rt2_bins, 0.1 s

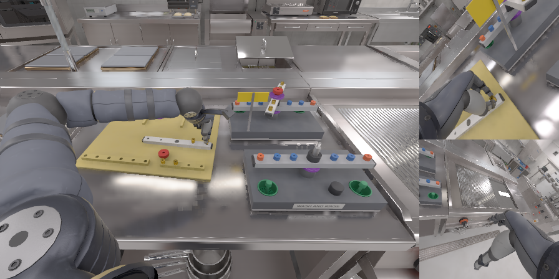R 458 -329 350, 0 0 -100, 100 0 0, 96, tips 15 -12 123, 21 106 124, 4 106 125, -13 107 122, -28 104 102. L 524 431 50, 1 0 -100, -90 -43 -1, 2, tips 15 -34 124, 16 -55 126, 7 -45 63, -10 -43 56, -22 -42 51. Base. Head 41 39. Camera 115 56 500, 58 51 -64, 66 -75 0

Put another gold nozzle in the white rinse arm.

0 128 128 128 128 128 128 0 128 128 128 128 128 128 128 128 128 128 128 128 128 128 128 128 128 127 128 128 128 255 128 128 128 128 128 128 128 128 128 128 128 128 128 128 128 128 128 128 128 128
